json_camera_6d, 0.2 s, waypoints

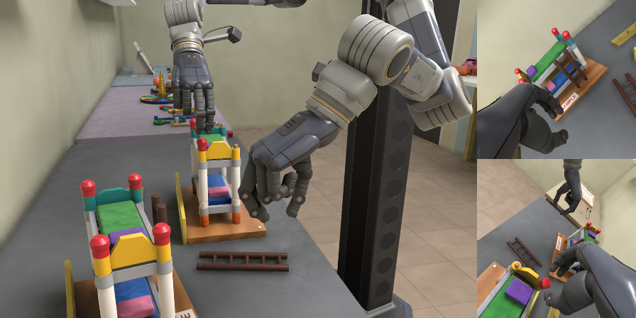R -73 -67 813, 0 96 29, 23 29 -93, 31, tips 15 24 124, 24 70 125, 6 70 125, -10 40 66, -21 39 59. L 53 67 562, 1 95 32, 99 -7 15, 25, tips 15 -27 124, 23 -67 126, 7 -67 125, -10 -40 66, -21 -39 59. Base. Camera 426, -1 -95 -32
{"right": {"position": [-0.073, -0.067, 0.813], "rotation": [0.972, -0.065, 0.224, 0.233, 0.286, -0.930], "gripper": 0.031, "thumb": [0.015, 0.024, 0.124], "index": [0.024, 0.070, 0.125], "middle": [0.006, 0.070, 0.125], "ring": [-0.010, 0.040, 0.066], "little": [-0.021, 0.039, 0.059]}, "left": {"position": [0.053, 0.067, 0.562], "rotation": [-0.167, -0.309, 0.936, 0.986, -0.066, 0.154], "gripper": 0.025, "thumb": [0.015, -0.027, 0.124], "index": [0.023, -0.067, 0.126], "middle": [0.007, -0.067, 0.125], "ring": [-0.010, -0.040, 0.066], "little": [-0.021, -0.039, 0.059]}, "base": [0.000, 0.000, 0.000]}

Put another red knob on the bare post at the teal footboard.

{"right": {"position": [-0.071, -0.091, 0.836], "rotation": [0.968, -0.071, 0.240, 0.250, 0.286, -0.925], "gripper": 0.032, "thumb": [0.015, 0.023, 0.124], "index": [0.024, 0.070, 0.125], "middle": [0.006, 0.070, 0.125], "ring": [-0.010, 0.040, 0.065], "little": [-0.021, 0.039, 0.059]}, "left": {"position": [0.053, 0.067, 0.562], "rotation": [-0.167, -0.309, 0.936, 0.986, -0.066, 0.155], "gripper": 0.025, "thumb": [0.015, -0.027, 0.124], "index": [0.024, -0.068, 0.126], "middle": [0.007, -0.067, 0.125], "ring": [-0.010, -0.040, 0.066], "little": [-0.021, -0.040, 0.059]}, "base": [0.000, 0.000, 0.000]}
